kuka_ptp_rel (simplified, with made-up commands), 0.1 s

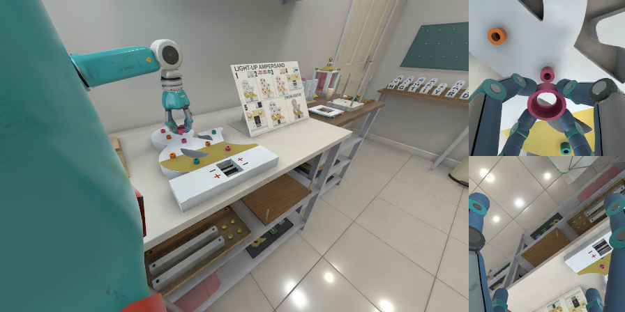R joints 99 16 -53 88 98 -109 5, 351 47 383, 0 0 -100, 0 100 0, 126, tips 0 -73 123, 72 0 123, 0 72 123, -72 0 123. L joints -9 61 14 103 -118 99 25, 298 577 92, 0 1 -100, 92 39 1, 31, tips 0 21 122, 22 0 122, 0 -23 122, -23 0 122. Torso joints 526. Base. Head 52 34. Camera 131 69 318, 51 65 -57, 78 -62 0

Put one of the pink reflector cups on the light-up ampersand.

L: PTP_REL {A1 0.05, A2 -0.31, A3 -0.53, A4 -0.68, A5 -0.46, A6 -0.71, A7 -0.43}
L: GRIP(16.4)
